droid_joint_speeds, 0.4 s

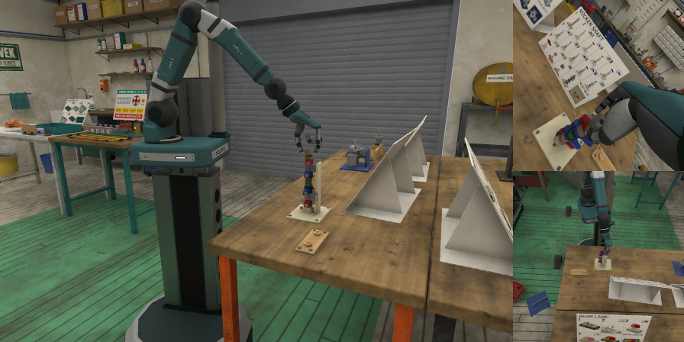R joints -92 19 118 6 0, 25 526 237, 0 0 -100, -4 100 0, 21, tips 15 22 124, 15 72 125, 7 43 74. Torso joints 686. Base. Camera 1189 609 471, -94 -22 -26, -22 97 -2

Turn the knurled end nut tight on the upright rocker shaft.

[-0.01, -0.10, 0.15, -0.05, 0.00, 0.78, 0.000, 0.000, 0.000, 0.000, 0.000, 0.000, 0.000, 0.000, 0.000, 0.000, 0.000, 0.000, 0.000]
